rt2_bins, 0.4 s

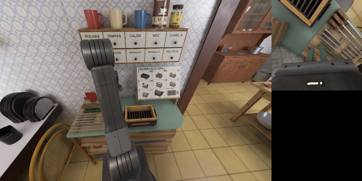R 558 3 187, 0 0 -100, -59 81 0, 18. Base. Camera -84 -20 749, 77 -18 -61, -23 -97 0

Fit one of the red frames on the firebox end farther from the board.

0 174 148 128 128 127 186 212 128 128 128
